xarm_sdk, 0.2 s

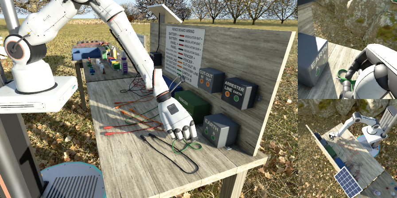R 738 -193 29, 38 12 -92, 22 -97 -3, 0, tips 25 52 154, 26 78 156, 9 64 89, -15 61 79, -32 60 72. Base. Camera 520 -806 495, 6 91 -42, 100 -7 0
arm.set_servo_cartesian([738.2, -193.1, 29.2, -177.8, -23.6, 11.9])
arm.set_gripper_position(0)
arm.move_thumb(24.6, 52.1, 154.2)
arm.move_index(26.1, 77.9, 156.4)
arm.move_middle(9.1, 64.1, 88.6)
arm.move_ring(-14.7, 61.0, 78.8)
arm.move_little(-32.0, 59.9, 71.9)
base.move(0.0, 0.0, 0.0)

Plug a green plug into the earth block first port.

arm.set_servo_cartesian([754.5, -188.4, 28.1, -177.5, -23.9, 11.4])
arm.set_gripper_position(2)
arm.move_thumb(26.5, 63.2, 148.6)
arm.move_index(28.4, 67.8, 150.3)
arm.move_middle(9.1, 64.1, 88.8)
arm.move_ring(-14.9, 61.4, 78.4)
arm.move_little(-30.7, 59.4, 71.6)
base.move(0.1, 0.0, 0.0)
